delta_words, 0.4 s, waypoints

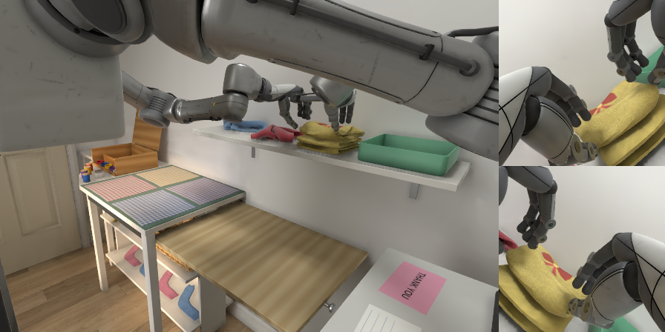R 244 108 787, 27 82 50, 33 -57 75, 14, tips 17 39 133, 24 69 135, 6 69 135, -11 66 131. L 156 109 865, 48 82 32, -71 57 -41, 29, tips 15 -27 135, 25 -72 135, 6 -72 135, -11 -72 131. Base. Camera 1299, 1 29 96, 100 -2 0

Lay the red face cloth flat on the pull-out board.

R right 31 up 82 near 55 tipnear 21 ccw 3 tipleft 17 open 12t498491501i501501500m500503500r500506500 L left 54 up 82 away 31 tipnear 20 cw 2 tipleft 19 close 3t500498500i500500500m500500500r500500500 B500500500
